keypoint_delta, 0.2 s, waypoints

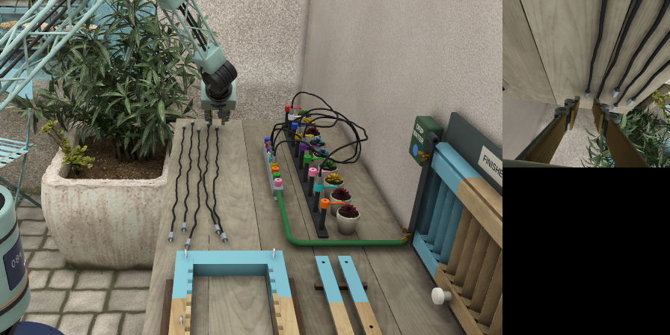R -95 707 1785, -5 71 70, -100 0 -8, 35. Base. Camera 756, 2 45 89, 100 -5 0

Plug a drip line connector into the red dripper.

R500510500487500499513500501 B500500500
